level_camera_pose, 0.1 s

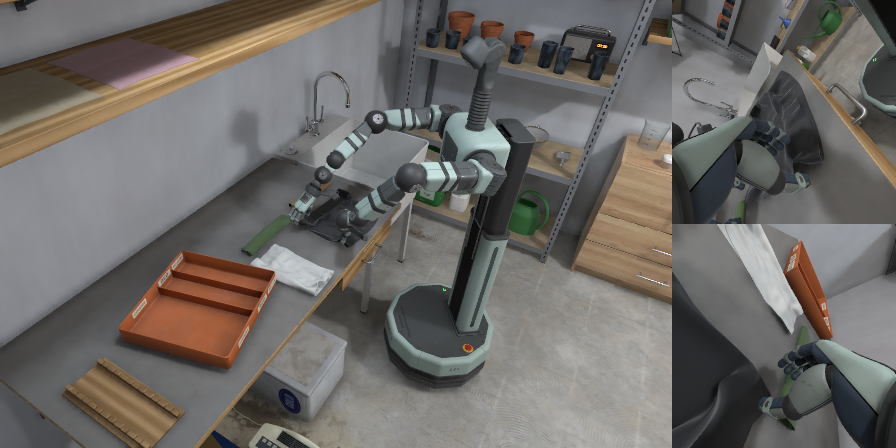R -103 1147 1465, -19 98 10, -63 -4 -78, 45, tips 12 10 104, 18 68 105, 3 69 105, -10 69 102. L 69 1146 1364, -17 98 12, -27 7 -96, 46, tips 12 -10 105, 18 -68 105, 3 -68 105, -10 -69 102. Base. Camera 2039, 2 62 78, 100 -3 0
R474787616481598510437496422045t500500500i500500500m500500500r500500500 L517787591483598512473507404046t500500500i500500500m500500500r500500500 B500500500

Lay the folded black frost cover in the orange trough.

R474788616481598510437496422046 L518788591483598512473507404046
